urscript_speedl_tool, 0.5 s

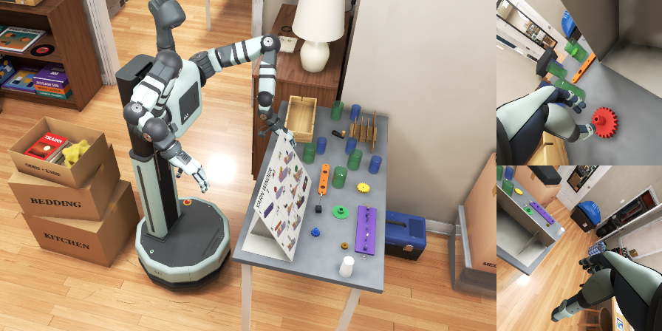R -158 976 907, 0 100 0, 91 0 -41, 81, tips 13 -10 103, 18 89 104, 3 90 105, -11 90 102. L 179 1315 1420, 0 100 0, -97 0 23, 30, tips 13 -18 104, 20 -61 105, 5 -61 105, -9 -33 55. Base. Camera 1382, 1 71 71, 100 -1 0

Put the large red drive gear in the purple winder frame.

speedl(in_tool([-0.001, 0.000, 0.000, 0.00, 0.00, 0.00]), a=5) # right
rq_move(0) # right
set_thumb([0.000, 0.000, 0.000]) # right
set_index([0.000, 0.000, 0.000]) # right
set_middle([0.000, 0.000, 0.000]) # right
set_ring([0.000, 0.000, 0.000]) # right
speedl(in_tool([0.007, 0.008, 0.068, 0.01, -0.01, 0.02]), a=5) # left
rq_move(158) # left
set_thumb([0.000, 0.000, 0.000]) # left
set_index([0.000, 0.000, 0.000]) # left
set_middle([0.000, 0.000, 0.000]) # left
set_ring([0.000, 0.000, 0.000]) # left
set_base([0.000, 0.000, 0.000])
